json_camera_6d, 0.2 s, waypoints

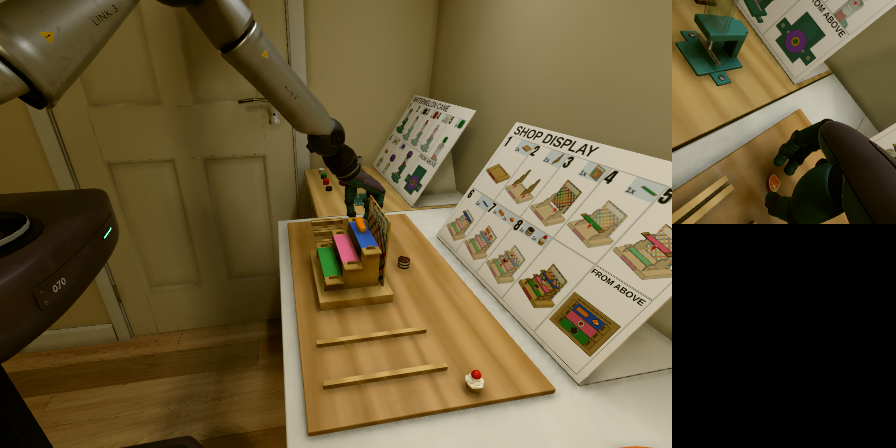R 62 -17 830, -3 91 42, 84 -21 51, 27, tips 15 26 124, 23 70 125, 6 67 125, -10 40 66, -21 39 59. Base. Camera 392, 0 -90 -45
{"arm": {"position": [0.062, -0.017, 0.830], "rotation": [-0.548, -0.365, 0.753, 0.836, -0.211, 0.507], "gripper": 0.027, "thumb": [0.015, 0.026, 0.124], "index": [0.023, 0.070, 0.125], "middle": [0.006, 0.067, 0.125], "ring": [-0.010, 0.040, 0.066], "little": [-0.021, 0.039, 0.059]}, "base": [0.000, 0.000, 0.000]}

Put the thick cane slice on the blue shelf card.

{"arm": {"position": [0.062, -0.027, 0.826], "rotation": [-0.670, -0.330, 0.665, 0.742, -0.264, 0.616], "gripper": 0.026, "thumb": [0.015, 0.026, 0.124], "index": [0.023, 0.067, 0.125], "middle": [0.006, 0.067, 0.125], "ring": [-0.010, 0.040, 0.065], "little": [-0.021, 0.039, 0.060]}, "base": [0.000, 0.000, 0.000]}
